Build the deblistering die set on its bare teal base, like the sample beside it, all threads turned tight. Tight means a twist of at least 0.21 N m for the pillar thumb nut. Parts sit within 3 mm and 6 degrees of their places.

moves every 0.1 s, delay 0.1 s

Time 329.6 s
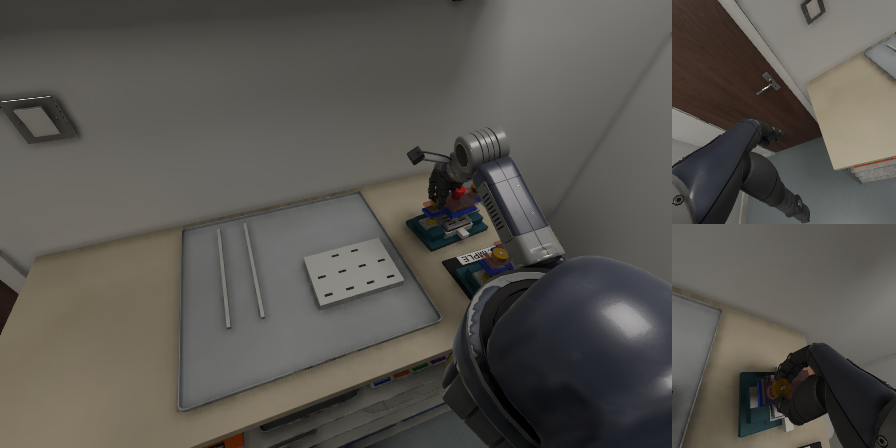C544 R561620395500600500520499598019t509530623i525563625m507566625r490542556l478541552e586604305 L359564235500600500556500417096t515512623i521394624m504394625r487393622l472396602e393566161 E466544

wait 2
Rt513525491i497488496m499487495
Rt504509498i499496499m500495499
Rt500499500i500501500m500501500
R501499499t500498500i500502500m500502500
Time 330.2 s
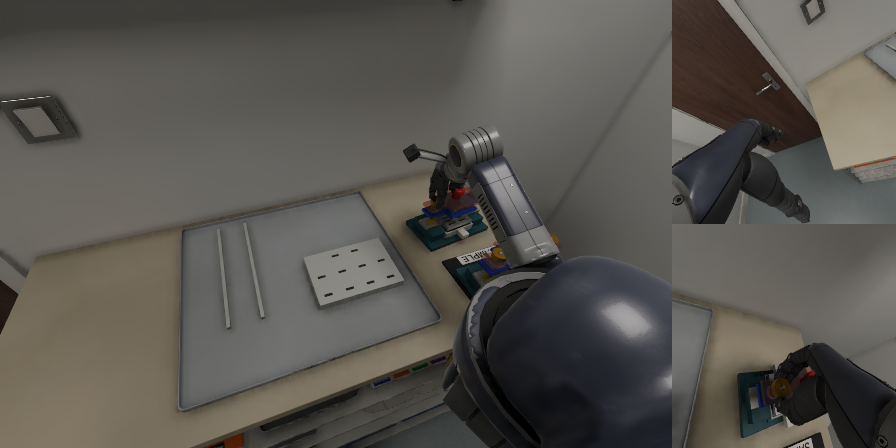C544 R561620395500600501522499598020t509530624i526564625m507566625r490542556l478542551e585604306 L359564235500600500556500417096t515512623i521394624m504394625r487393622l472396602e392566161 E466544

Rt500497500i500503500m500503500
Rt500496500i500504500m500504500
Rt503494500i499505500m500504500r500500503l500500503
Rt504496501i498504500m500501500r500499504l500499504
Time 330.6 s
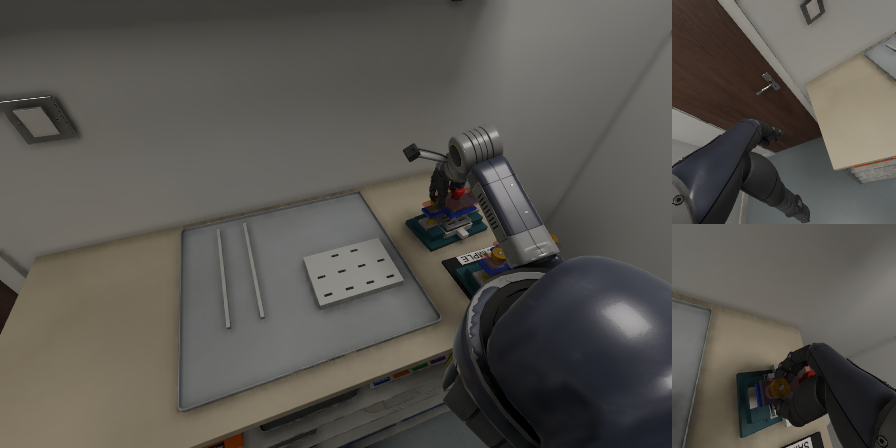C544 R561619395500600501523499597028t509526624i526568625m507570625r490542556l478542551e585604306 L359564235500600500556500417096t515512623i521394624m504394625r487393622l472396602e392566161 E466544

Rt505498501i498502500r500498507l501498506
Rl500499503
R501498499500499500500t502497500i499504500m500504500r500500504l500500503
R500491499r500500502l500500502
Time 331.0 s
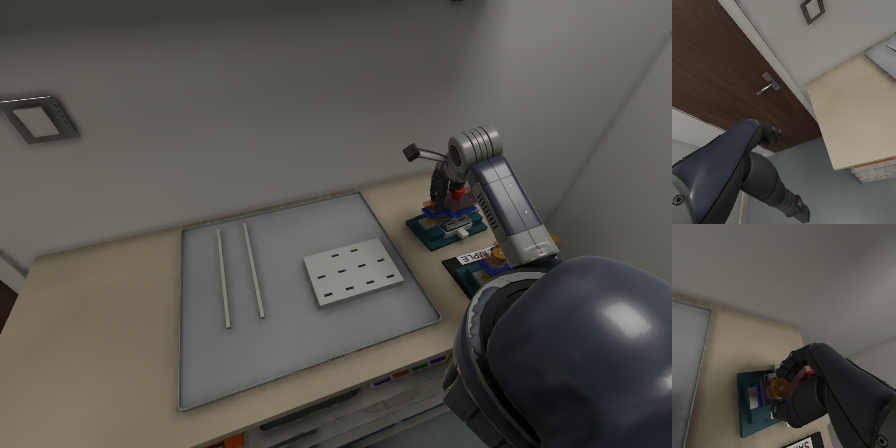C544 R561619395500600500522500597033t514523625i524571625m507570625r490540563l478540556e585604306 L359564236500600500556500417096t515512623i521394624m504394625r487393622l472396602e392566161 E466544

R499481498t501497500r500500502
R493471494i500501500e505484511
R486464490r500500502l500500501e505480514
R480458486
